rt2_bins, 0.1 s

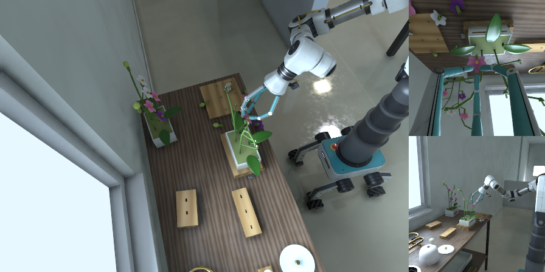R 641 -17 229, 55 6 -83, 37 88 31, 19, tips 0 -16 199, 13 8 199, -14 8 199. Base. Camera 812 496 1079, 1 -48 -88, -98 18 -10

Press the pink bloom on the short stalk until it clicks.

0 129 128 127 128 128 128 224 128 128 128 128 128 128 128 128 128 128 128 128
